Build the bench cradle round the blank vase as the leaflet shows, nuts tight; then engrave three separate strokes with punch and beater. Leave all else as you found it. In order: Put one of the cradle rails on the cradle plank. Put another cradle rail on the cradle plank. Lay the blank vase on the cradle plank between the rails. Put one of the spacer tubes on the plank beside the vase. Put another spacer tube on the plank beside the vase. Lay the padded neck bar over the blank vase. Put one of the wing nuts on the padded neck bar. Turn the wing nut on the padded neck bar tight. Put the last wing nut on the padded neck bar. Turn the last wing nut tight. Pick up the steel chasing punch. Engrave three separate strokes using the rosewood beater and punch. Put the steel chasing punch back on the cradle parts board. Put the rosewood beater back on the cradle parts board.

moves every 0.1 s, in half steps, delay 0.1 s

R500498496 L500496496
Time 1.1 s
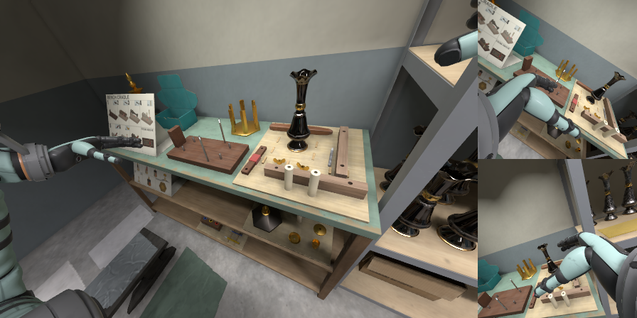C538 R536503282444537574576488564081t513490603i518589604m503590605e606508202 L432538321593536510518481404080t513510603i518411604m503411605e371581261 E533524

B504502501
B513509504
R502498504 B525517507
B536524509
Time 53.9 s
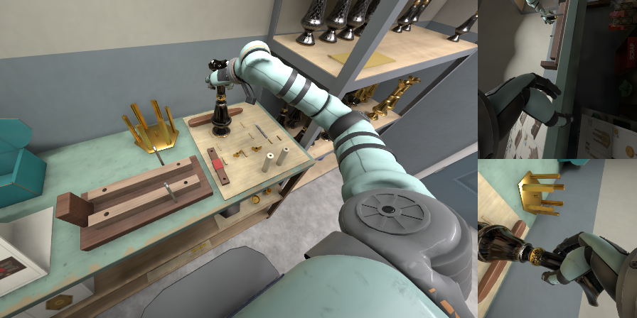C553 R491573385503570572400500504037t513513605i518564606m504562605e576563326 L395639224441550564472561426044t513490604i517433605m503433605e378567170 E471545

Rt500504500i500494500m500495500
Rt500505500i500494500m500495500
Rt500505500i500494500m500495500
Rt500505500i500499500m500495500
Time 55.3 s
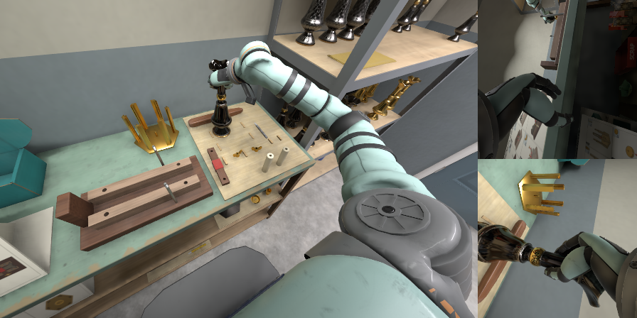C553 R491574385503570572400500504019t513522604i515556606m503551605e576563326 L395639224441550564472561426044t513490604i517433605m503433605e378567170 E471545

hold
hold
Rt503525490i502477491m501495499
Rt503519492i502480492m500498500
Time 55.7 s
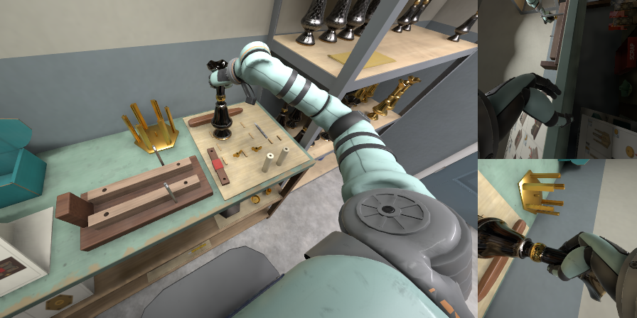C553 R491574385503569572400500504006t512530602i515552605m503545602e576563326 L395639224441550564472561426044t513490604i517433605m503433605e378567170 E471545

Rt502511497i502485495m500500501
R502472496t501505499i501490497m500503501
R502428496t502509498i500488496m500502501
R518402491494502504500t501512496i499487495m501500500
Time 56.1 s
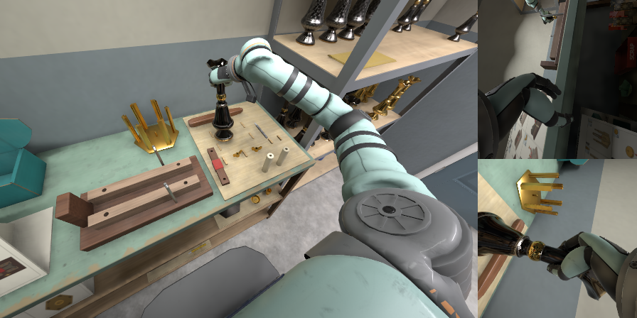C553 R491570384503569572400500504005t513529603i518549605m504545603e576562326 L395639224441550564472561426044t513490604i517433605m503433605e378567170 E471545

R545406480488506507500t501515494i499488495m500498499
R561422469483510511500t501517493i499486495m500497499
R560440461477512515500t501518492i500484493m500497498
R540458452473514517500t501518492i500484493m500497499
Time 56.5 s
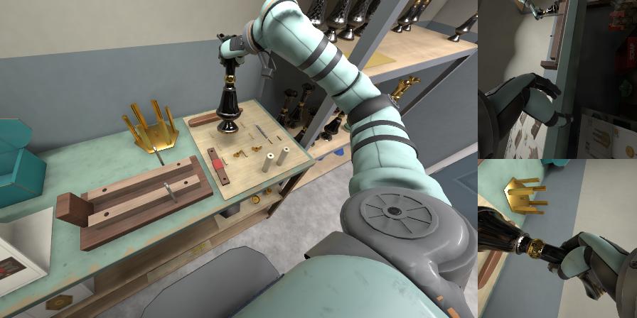C553 R500552380502575566401494510001t513532602i516548604m504544602e582551326 L395639224441550564472561426044t513490604i517433605m503433605e378567170 E471545

R511478445471516517500t503518492
R489492440469516518500
R477500439469516520500
R471504435471518519500
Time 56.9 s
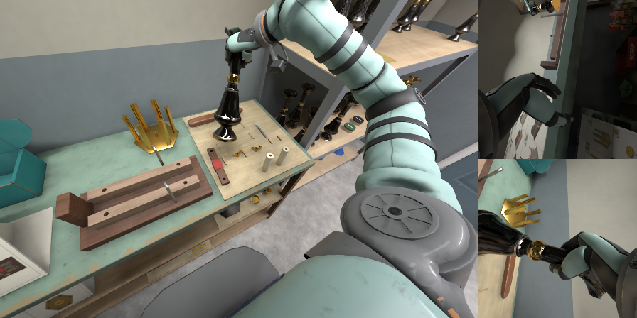C553 R502549368498587548404485523000t511533602i515547603m504542602e588545322 L395639224441550564472561426044t513490604i517433605m503433605e377567170 E471545

R469504435471516519500e488502507
R467506438469516520500e486504509
R465508440469516520500
R463508442471516519500
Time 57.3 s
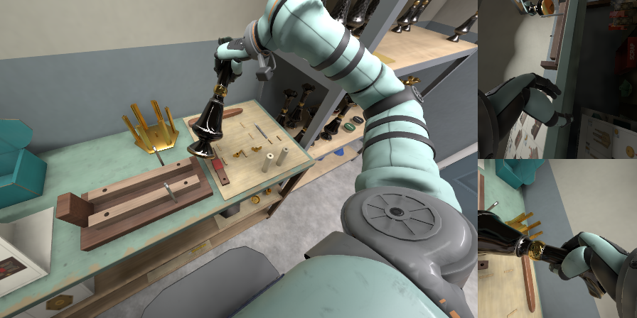C553 R494552354491595530411479540000t511533602i515547603m504542601e587544323 L395639224441550564472561426044t513490604i517433605m503433605e377567170 E471545

R461506442471516519500
R459506444469514522500
R455506446469514522500
R453506448469516522500
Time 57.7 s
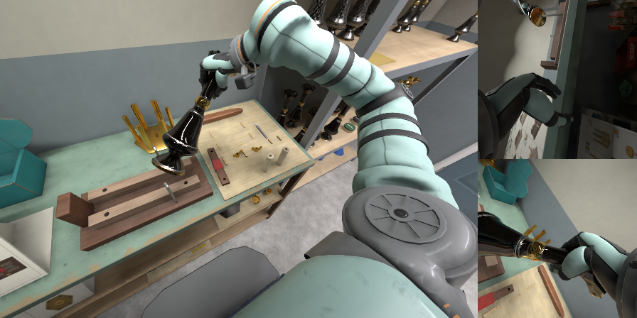C553 R485555340481597511419478554000t510533602i515547603m504542601e583544325 L395639224441550564472561426044t513490604i517433605m503433605e378567170 E471545

R451508450469516522500
R452508452471516519500
R450508454471516519500
R448512457469516522500
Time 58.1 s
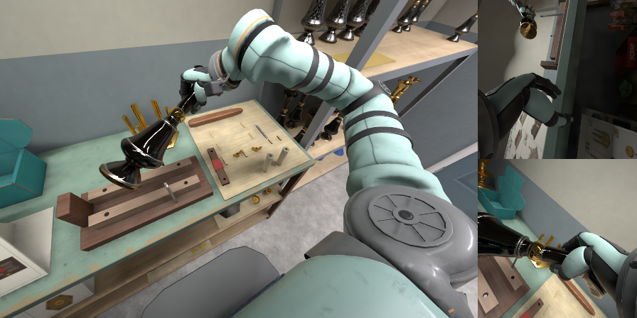C553 R474558329469595494430481568000t510532601i515547603m504542602e575546329 L395639224441550564472561426044t513490604i517433605m503433605e378567170 E471545

R448516457469516524500e455540512
R452526458471516521500
R458538462471516521500
R466556470471516521500
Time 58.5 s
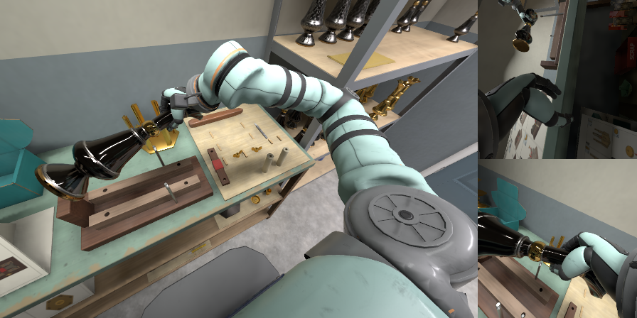C553 R462564319455587479441488580000t510532601i515547603m504542602e564552332 L395639224441550564472561426044t513490604i517433605m503433605e378567170 E471545

R475574477473514521500
R487590485475514519500
R498600492479512517500
R504576498487508513500
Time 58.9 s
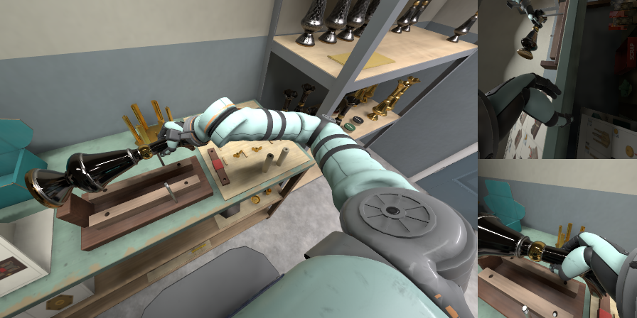C553 R456582315442575470451498587000t510532601i515547603m504542602e561570329 L395639224442550564472561426044t513490604i517433605m503433605e378567170 E471545

R506532498
hold
R502496498496500504500
hold
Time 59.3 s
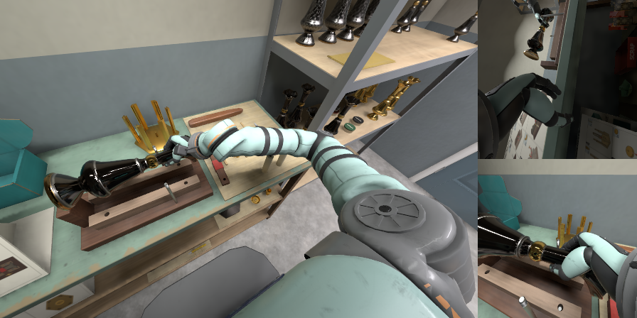C553 R456590315439573468454500589000t510533601i515548603m504542602e564580324 L395639224441550564472561426044t513490604i517433605m503433605e378567170 E471545

R504494500
R504496500
R500502498500502502500t505517493i502483493
R498508496500504500500
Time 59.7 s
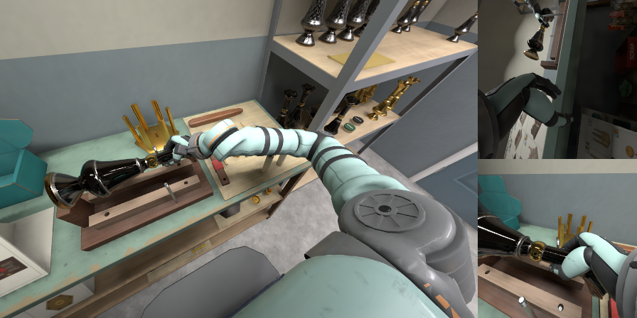C553 R456591315439573468454500589000t510533601i515548603m504542602e564580324 L395639224441550564472561426044t513490604i517433605m503433605e378567170 E471545

R498508496500504500500
R500508496502504498500
R500510496502502498500
R498508496500502498500
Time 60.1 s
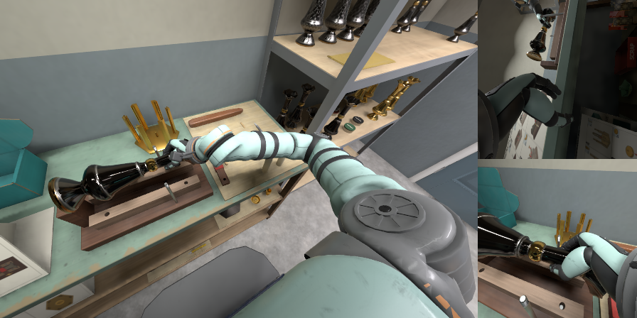C553 R455594314441576472456500590000t510532601i516548604m504542602e561582324 L395639224441550564472561426044t513490604i517433605m503433605e378567170 E471545

R498508496500504498500
R500508496502504498500
R500508496502504500500
R498508496500504500500
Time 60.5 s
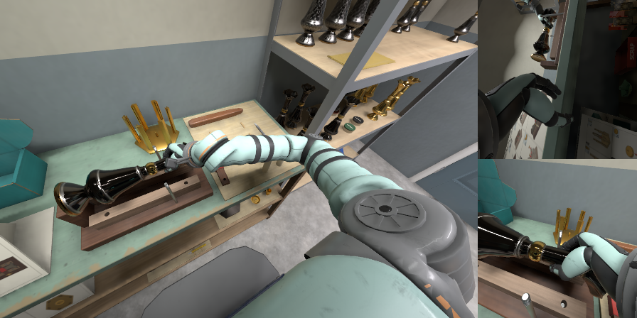C553 R454597314443578475459499591000t510532601i516548604m504542602e559583324 L395639224441550564472561426044t513490604i517433605m503433605e378567170 E471545

R498508496500504498500
R498508496502504498500
R500508496502502498500
R500510496500502500500t506517493
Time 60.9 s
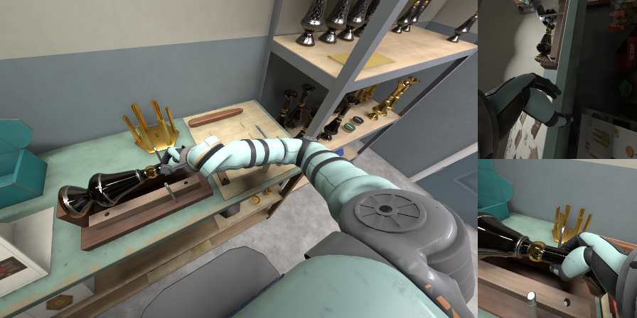C553 R453600314446581478461499592000t510532601i516548604m504542602e556585323 L395639224441550564472561426044t513490604i517433605m503433605e378567170 E471545

R500514494
R500514496
R498512498
R498510496
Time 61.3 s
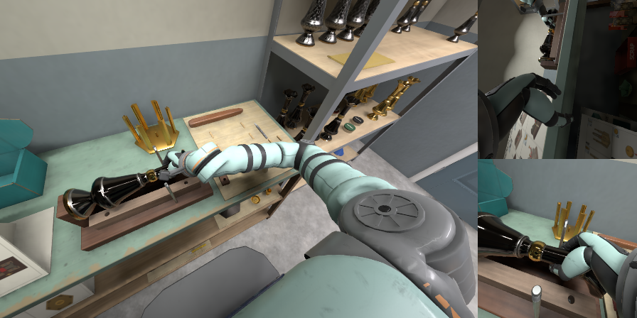C553 R452605313447582479462499592000t511532602i516547604m504542602e555587322 L395639224441550564472561426044t513490604i517433605m503433605e378567170 E471545

R500506496
R502502498
R502500498
hold
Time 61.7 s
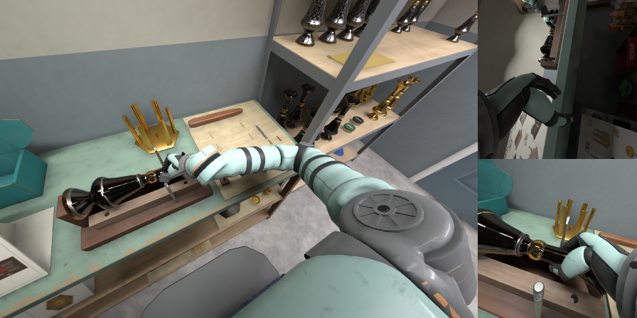C553 R452606313446581479462499592000t512533601i516547604m504542602e554589321 L395639224441550564472561426044t513490604i517433605m503433605e378567170 E471545

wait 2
R498498496t504516494
R496498494
R494498492t504515495i500485493m500501500
R492500492
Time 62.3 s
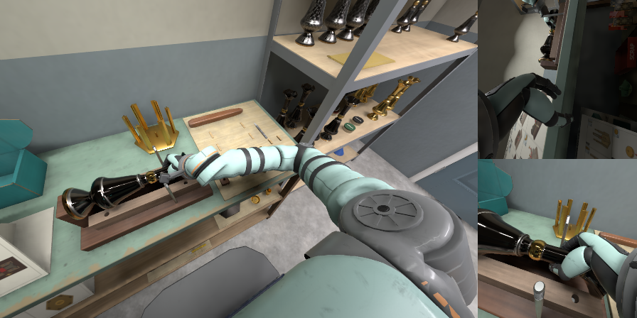C553 R451607313445581479462499593000t511533601i516547604m504542602e554589320 L395639224441550564472561426044t513490604i517433605m503433605e377567170 E471545

hold
hold
hold
Rt505513495 E508499
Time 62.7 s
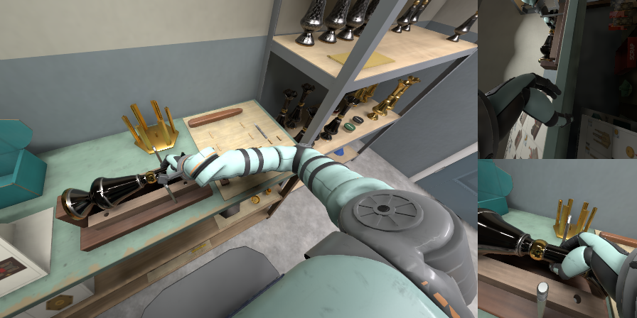C553 R451607312446581479462499593000t511534602i518546603m504543602e553590320 L395639224441550564472561426044t513490604i517433605m503433605e377567170 E471545

E531499
E560499
E579499
E578499
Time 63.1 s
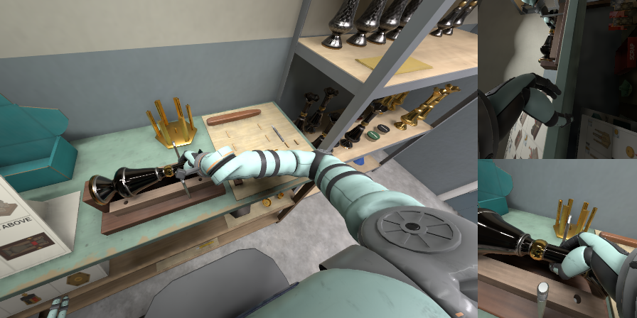C553 R464607318443581487477499597000t512534602i519545603m504543602e567589310 L396639240452550572461561431044t513490604i517433605m503433605e370567189 E480545

E556499
hold
hold
hold
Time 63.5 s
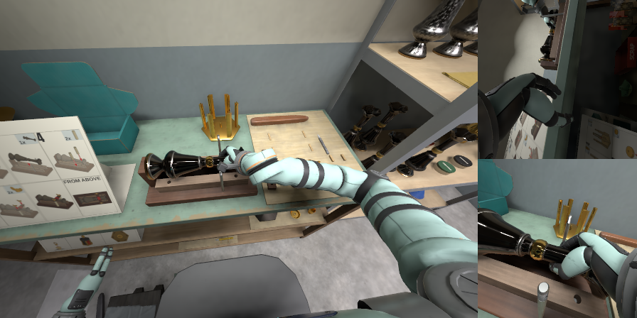C554 R486607323442581501500499600000t512534602i519545603m504543602e583589292 L401638263470550581446561442044t513490604i517433605m503433605e364567220 E493544

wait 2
Rt506513495
R494498494500500498500t505511496i498488495
R496498496t502505498i499495498
R500496498500498504500t499500500i501500500
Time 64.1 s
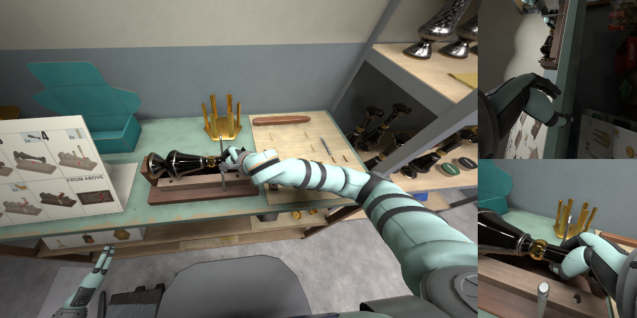C554 R486607323442582501501499600000t512534602i518545603m504543602e583589291 L401638264471550581446561443044t513490604i517433605m503433605e364567220 E494544

R502494500t500499500i501501500m500501500
R502494500500500502500t500498500i501501500m500503500
Rt501498500i500501500
R502494498t501496500i501504500m500506501
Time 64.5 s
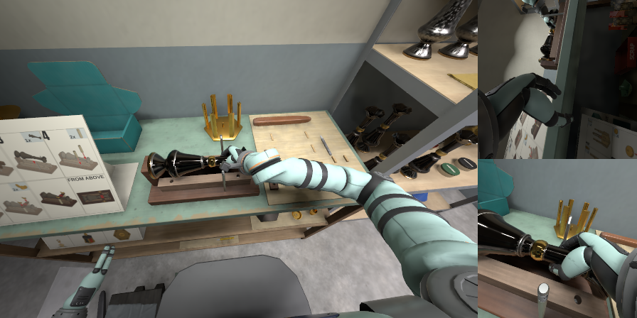C554 R487606324441581501501499600002t511532602i518548603m504544602e585589291 L401639264471550581446561443044t513490604i517433605m503433605e364567221 E494544

Rt501486501i500514501m500514502
R502492498t502477502i499523501m500516503
R502490498t501478502i499522501m500519503
R502490498t501486502i499512501m500516502
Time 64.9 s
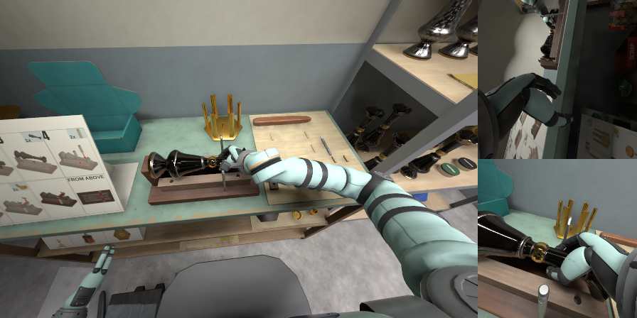C554 R486606324441581501501499600026t512520603i519560605m504556604e585589291 L401639264471550581446561443044t513490604i517433605m503433605e364567221 E494544

R502490500
R502486500t500498500m500506500
R502464498e499478516
R502436498e495464528
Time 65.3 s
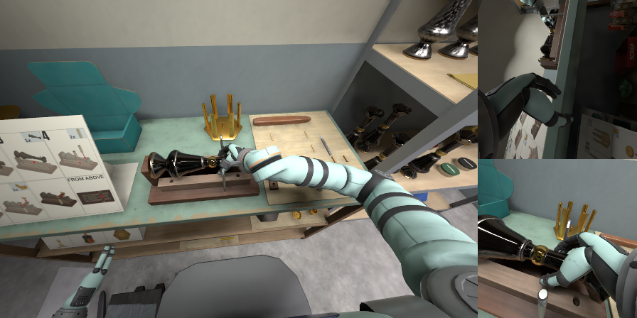C554 R486604324441581501501499600054t513506605i518573605m504571606e584588292 L401639264471550581446561443044t513490604i517433605m503433605e364567221 E494544

R506416498498500502500e497452530
R516408497496498502500
R548434496492494506500
R584474494488492511500
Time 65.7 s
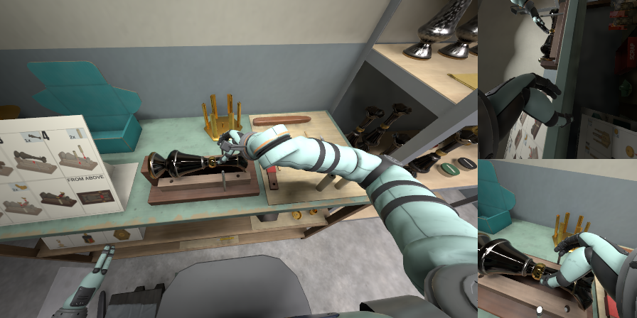C554 R488587324440580500500501600054t513506604i518572606m504573605e585578298 L401639264471550581446561443044t513490604i517433605m503433605e364567221 E494544

R604498493484490511500
R608508493484490511500
R604512491486490509500
R602512489490490506500e582474408
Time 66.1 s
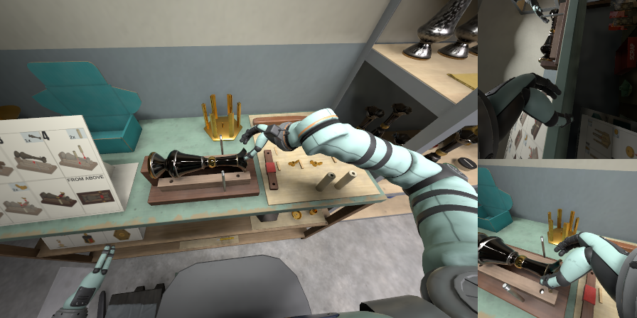C554 R508585323435575487493511599054t513506604i518572606m504573605e607573285 L401639264471550581446561443044t513490604i517433605m503433605e364567221 E494544

R602510487494490502500e570466409
R601510485500490496500e558454413
R601510481504490492500e548446414
R599510479506492490500e540446414
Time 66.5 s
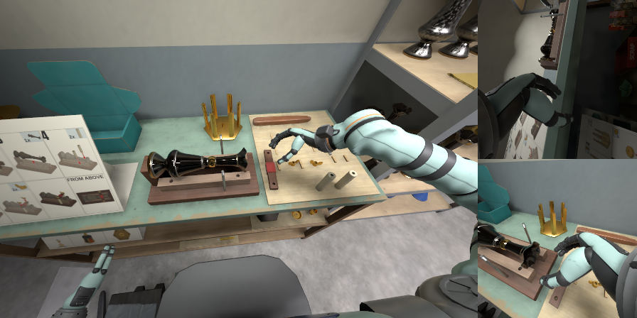C554 R530587320435573479485515598054t513506604i518572606m504573605e623564265 L401638264471550581446561443044t513490604i517433605m503433605e364566221 E494544

R599508475509492486500e530444417
R599508473513492481500e520456419
R597510474515492481500e514488415
R595510474515490481500e506518420
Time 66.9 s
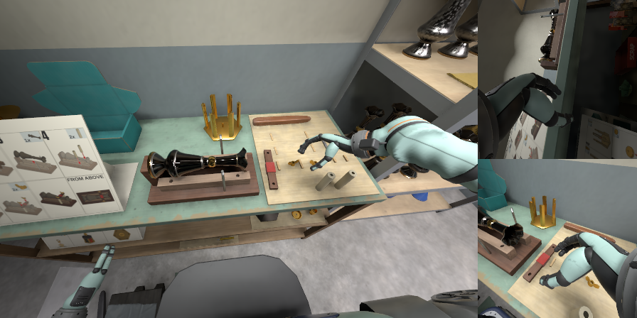C554 R552589316444580482481509598054t513506604i518572606m504573605e631553246 L401638264471550581446561443044t513490604i517433605m503433605e364566221 E494544

R583520472513492479500
R563534475511492481500
R535528484507494488500
R512510493
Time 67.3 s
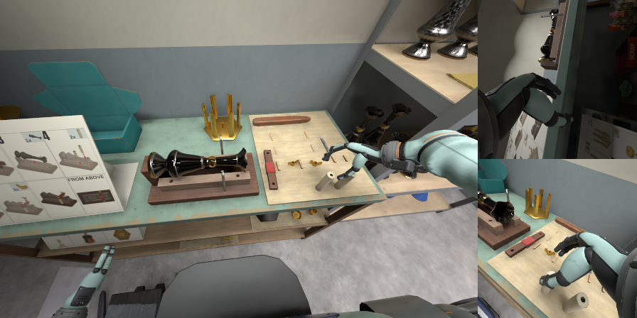C553 R570595312455589488475500597054t513506604i518572606m504573605e632559231 L401639264471550581446561443044t513490604i517433605m503433605e364567221 E494544

hold
R500498498
Rt500503500i500499500m500498500
Rt500506500i500496500m500495500
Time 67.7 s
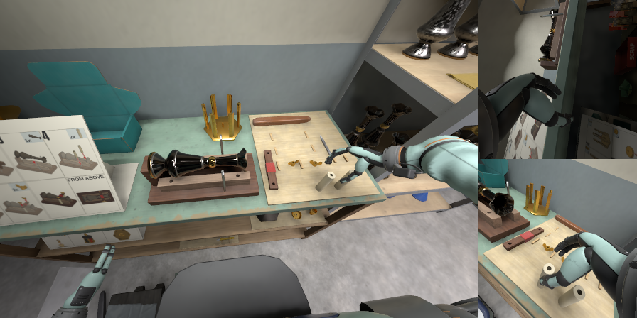C554 R572596311458590489474500597054t513506604i518572606m504573605e632560229 L401639264471550581446561443044t513490604i517433605m503433605e364567221 E494544

hold
Rt500505500i500496500m500495500
Rt500502500i500499500m500499500
R500496498t500509499i500494499m500497499
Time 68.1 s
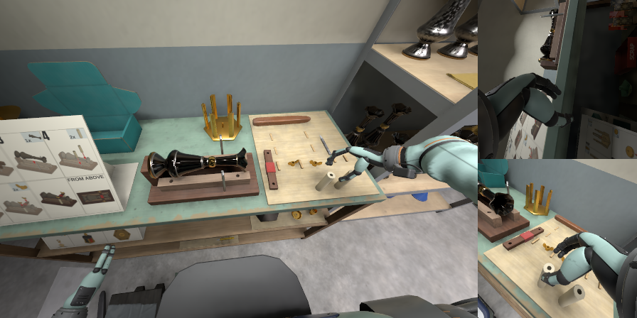C554 R572596311458590489474500597044t513511604i518568606m504567606e632560229 L401639264471550581446561443044t513490604i517433605m503433605e364567221 E494544

Rt500499500i500499500m500499500
Rt500508499i500494499m500496499
Rt500497500i500501500m499500500
hold
R500498498
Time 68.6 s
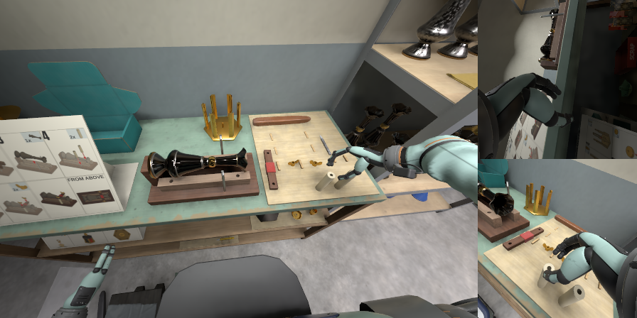C554 R572596311458590489474500597035t513517604i518564605m504564605e632560229 L401639264471550581446561443044t513490604i517433605m503433605e364567221 E494544

R500522496502500498500i500501500m500501500
R502550494502500496500
R502558494
R502552496
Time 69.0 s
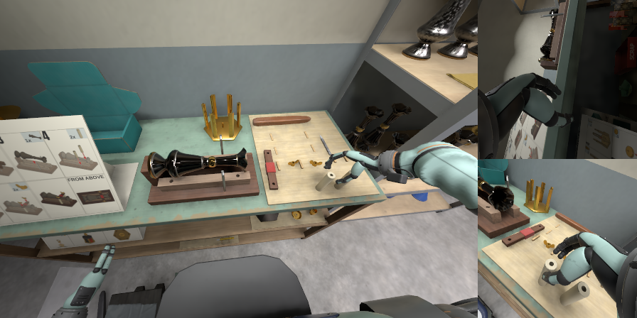C554 R572602311459591489474500597041t513513604i518566605m503566605e631563228 L401639264471550581446561443044t513490604i517433605m503433605e364567221 E494544

R502532498
R500510498
hold
hold
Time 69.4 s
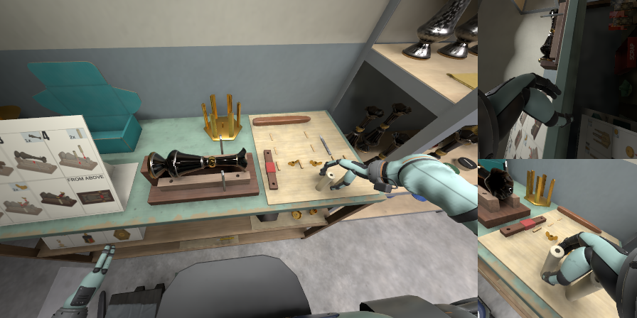C554 R572610311459591489474500597041t513513604i518566605m503566605e630568228 L401639264471550581446561443044t513490604i517433605m503433605e364567221 E494544

Rt500502500i500499500m500499500
Rt500505500i500495500m500495500
hold
Ri500496500m500496500
Rt500504500i500496500m500496500
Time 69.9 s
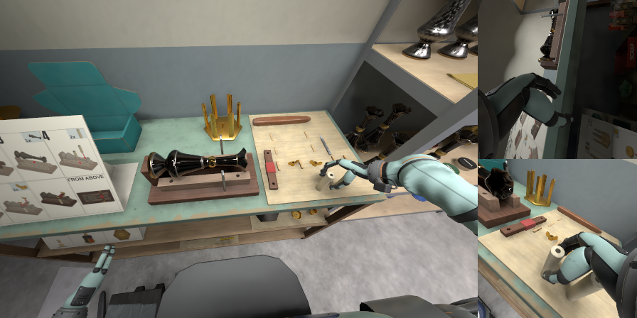C554 R572610311459591489474500597034t513516604i518562605m503563605e630568228 L401639264471550581446561443044t513490604i517433605m503433605e364567221 E494544

Ri500496500m500496500
Ri500496500m500496500
R502496498t500503500i500496500m500496500
Rt500503500i500496500m500496500
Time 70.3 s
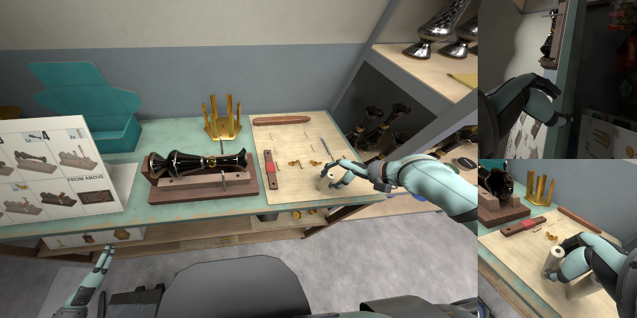C554 R572610311459591489474500597026t513520604i518558605m503558605e630568228 L401639264471550581446561443044t513490604i517433605m503433605e364567221 E494544

R500496498t500503500i500496500m500496500
Rt500503500i500496500m500496500
Rt500504500i500499500m500496500
Rt500499500i500501500m500496500
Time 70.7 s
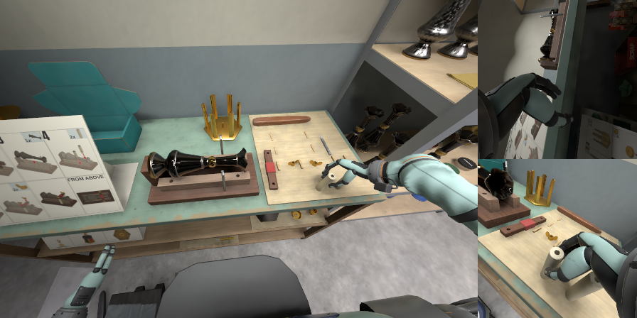C554 R572610311459591489474500597020t513522604i518554605m503553605e630567228 L401639264471550581446561443044t513490604i517433605m503433605e364567221 E494544

Rm500495500
Rt500503500i500497500m501500500
Rt500510498i500493499m500499499
Rt501513497i500493498
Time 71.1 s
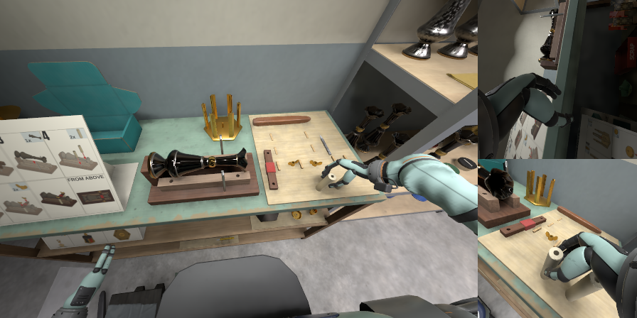C554 R572610311459591489474500597019t513521604i518555605m503550605e630567228 L401639264471550581446561443044t513490604i517433605m503433605e364567221 E494544

Ri499493498m500497499
Rt501511497
hold
Ri500492497m500497498
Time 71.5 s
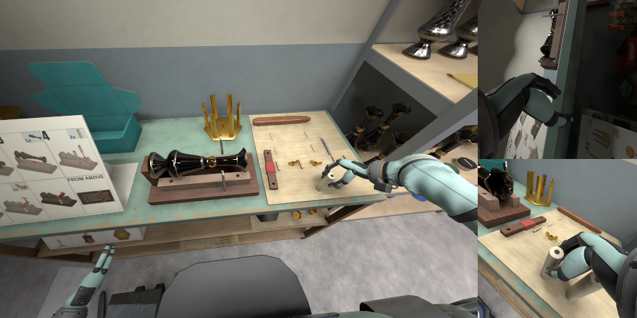C554 R572610311459591489474500597016t513524604i518554606m503551605e630567228 L401639264471550581446561443044t513490604i517433605m503433605e364567221 E494544

hold
hold
hold
R500494498
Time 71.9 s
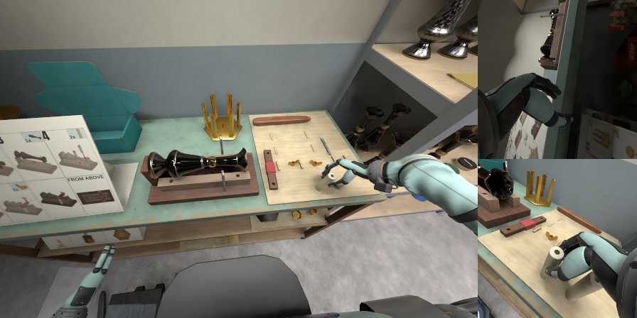C554 R572610311459591489474500597016t513524604i518554605m503551605e630567228 L401639264471550581446561443044t513490604i517433605m503433605e364567221 E494544

R498462498
R494422500e510458508
R474414507t502512497i499492498
R447426518t502513496i499491497m501496499
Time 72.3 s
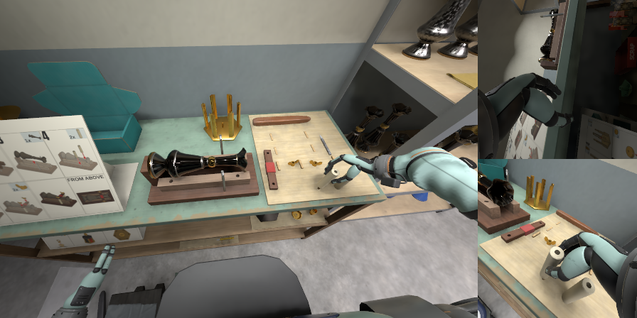C554 R572602311459591489474500597016t513524604i518554605m503551604e631562228 L401639264471550581446561443044t513490604i517433605m503433605e364567221 E494544

R427444527t502515496i499490497
R415458532e494432592 Le500500498
R413466532e486458595 Le500500496
R417468532i499489497m500495498e480510593
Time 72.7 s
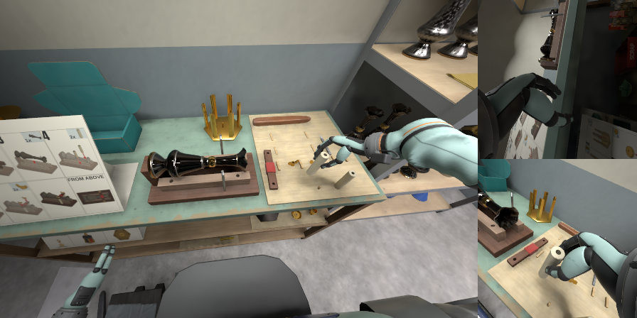C554 R557589316460591489474501597015t513525604i518554605m504551605e631548245 L401639264471550581446561443044t513490604i517433605m503433605e364567221 E494544

R415466532e472548599
R409466532e457554610
R407466532e443546613
R407464532
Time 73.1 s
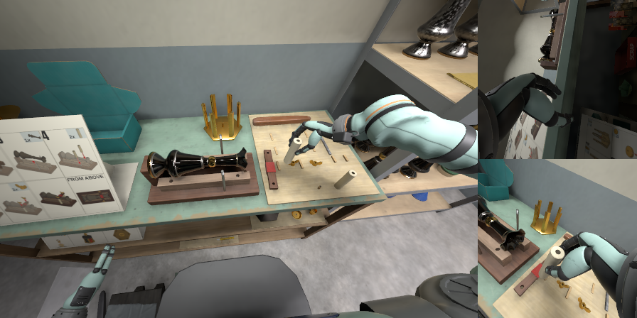C554 R538583323460591489474501597015t513525604i518554606m503551605e624554267 L401638264471550581446561443044t513490604i517433605m503433605e364567220 E494544

R407468532
R409466532
R409466532
R409466532
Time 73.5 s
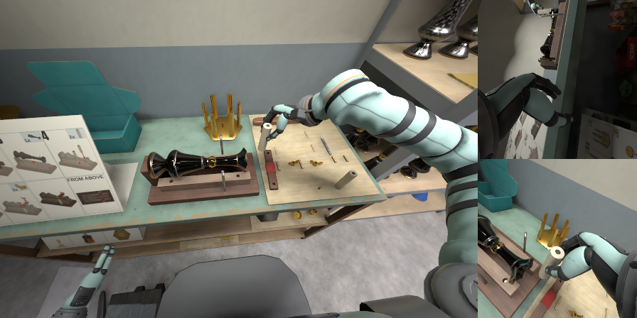C554 R517576330460591489474501597015t513525604i518554606m503551605e609558288 L401638264471550581446561443044t513490604i517433605m503433605e364566220 E494544

R411468532
R411468532
R417484528
R429506523e427514531
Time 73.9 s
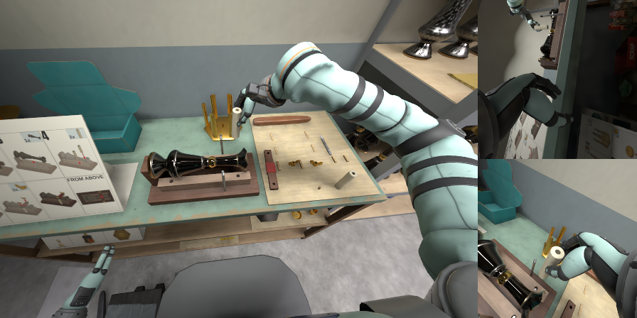C554 R497569337460591489474501597015t513525604i518554606m503551605e590555303 L401639264471550581446561443044t513490604i517433605m503433605e364566220 E494544

R455512516e451518518
R484504505e480510505
Re496506500
hold
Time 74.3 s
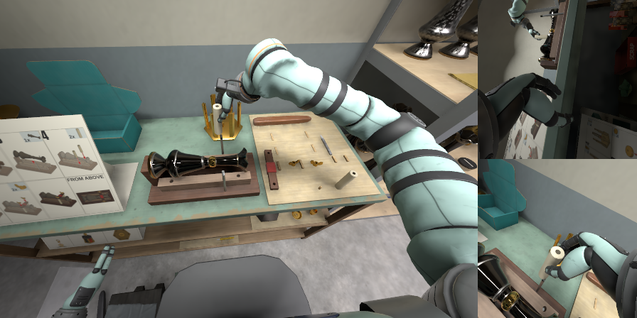C554 R487571341460591489474500597015t513525604i518554606m503551605e580556307 L401639263471550581446561443044t513490604i517433605m503433605e364566220 E494544

hold
hold
R504504500502500494500
R506510498502500490500
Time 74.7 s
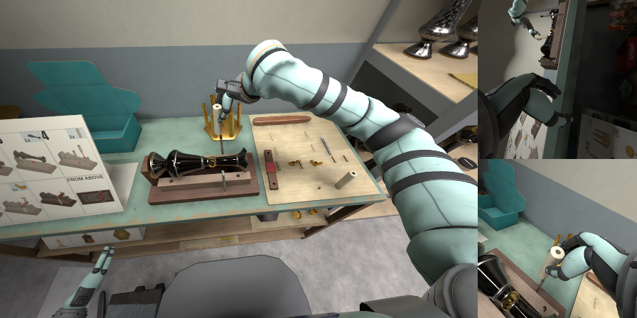C554 R487571341460591489474500597015t513525604i518554606m503551605e580557307 L401638263471550581446561443044t513490604i517433605m503433605e364566220 E494544

R506508498502500492500
R504504498
R502502498
R502504498
